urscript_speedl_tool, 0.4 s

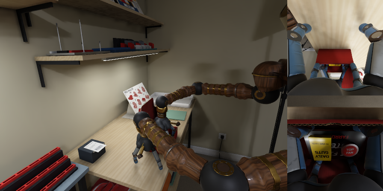R 101 617 963, -1 100 0, -93 -1 -37, 157, tips 0 -92 179, 85 -3 179, -3 85 180, -84 2 179. L 25 580 787, 16 91 38, -90 29 -32, 185, tips 0 102 179, 102 0 179, 0 -103 179, -102 0 179. Base. Camera 1439, -1 29 96, 100 4 0

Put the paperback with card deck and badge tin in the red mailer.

speedl(in_tool([0.000, 0.000, 0.000, 0.00, 0.00, 0.00]), a=5) # right
rq_move(40) # right
set_thumb([0.000, -0.008, -0.001]) # right
set_index([0.011, 0.000, -0.001]) # right
set_middle([0.001, 0.012, -0.001]) # right
set_ring([-0.011, 0.000, 0.001]) # right
speedl(in_tool([0.000, 0.000, 0.000, 0.00, 0.00, 0.00]), a=5) # left
rq_move(33) # left
set_thumb([0.000, 0.000, 0.000]) # left
set_index([0.000, 0.000, 0.000]) # left
set_middle([-0.002, 0.005, -0.002]) # left
set_ring([0.000, 0.000, 0.000]) # left
set_base([0.000, 0.000, 0.000])
